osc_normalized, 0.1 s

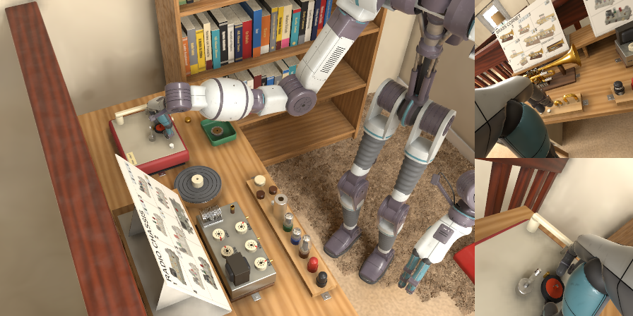R 588 -619 70, 0 -1 -100, -22 -98 1, 33, tips 24 22 137, 24 95 138, 9 55 83. L 556 356 213, 0 0 -100, -100 0 0, 119, tips 21 14 152, 30 -130 154, 6 -130 154. Base. Camera 1369 478 1404, -48 -45 -75, -68 73 0

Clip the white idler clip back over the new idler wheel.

[0.000, 0.000, 0.009, 0.000, 0.000, 0.000, 0.43, 0.000, 0.000, 0.000, 0.000, -0.007, -0.004, 0.000, -0.002, 0.016, 0.000, 0.000, 0.000, 0.000, 0.000, 0.000, -1.00, 0.000, 0.000, 0.000, 0.000, 0.000, 0.000, 0.000, 0.000, 0.000, 0.000, 0.000, 0.000]
